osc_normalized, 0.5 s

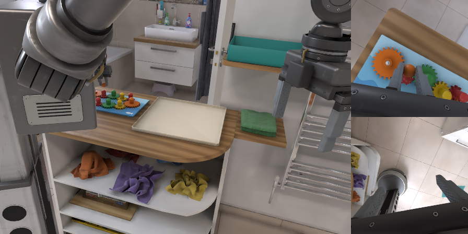R 476 -436 414, 0 0 -100, 0 -100 0, 110. L 176 716 94, 13 42 -90, 96 -29 0, 25. Base. Camera 140 -755 619, 28 85 -45, 96 -28 6

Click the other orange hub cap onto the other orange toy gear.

[0.000, 0.000, 0.000, 0.000, 0.000, 0.000, -1.00, -0.248, 0.096, -0.134, 0.000, -0.003, 0.049, 0.79, 0.000, 0.000, 0.000]
